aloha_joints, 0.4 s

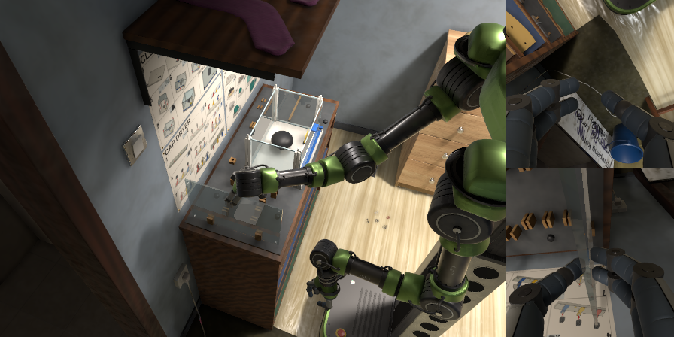R joints -38 45 56 -47 -106 -55, 675 97 1028, 41 0 -91, 0 100 0, 3, tips 0 -12 146, 12 8 148, -12 8 147. L joints -8 -20 104 -22 -109 -31, 306 233 779, 16 1 -99, -77 62 -12, 22, tips 0 21 145, 12 -19 146, -12 -19 146. Torso joints 706. Base. Camera 325 801 2105, 23 -60 -76, -93 -36 0
[-0.141, -0.345, 1.811, -0.380, -1.911, -0.540, 0.18, 0.000, 0.021, 0.145, 0.012, -0.019, 0.146, -0.012, -0.019, 0.146, -0.657, 0.780, 0.972, -0.814, -1.843, -0.953, 0.02, 0.000, -0.012, 0.146, 0.012, 0.008, 0.148, -0.012, 0.008, 0.147, 0.706, 0.000, 0.000, 0.000]

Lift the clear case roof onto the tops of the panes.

[-0.142, -0.347, 1.813, -0.380, -1.911, -0.538, 0.17, 0.000, 0.021, 0.145, 0.012, -0.019, 0.146, -0.012, -0.018, 0.146, -0.659, 0.780, 0.990, -0.817, -1.856, -0.965, 0.00, 0.000, 0.014, 0.132, 0.012, -0.011, 0.137, -0.012, -0.011, 0.137, 0.706, 0.000, 0.000, 0.000]
